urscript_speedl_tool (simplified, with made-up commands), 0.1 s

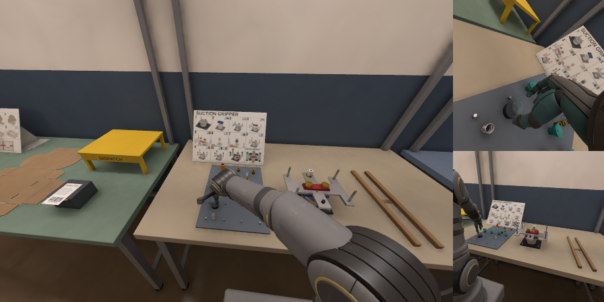R -48 506 402, 0 100 0, -31 0 95, 30, tips 13 10 104, 13 68 105, 6 37 63. Base. Camera 562, 0 57 82, 100 0 0

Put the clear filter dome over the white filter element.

speedl(in_tool([0.000, -0.001, 0.061, 0.00, 0.00, 0.00]), a=5)
rq_move(206)
set_thumb([0.000, 0.047, 0.000])
set_index([0.000, -0.047, 0.000])
set_middle([0.000, 0.000, 0.000])
set_base([0.000, 0.000, 0.00])
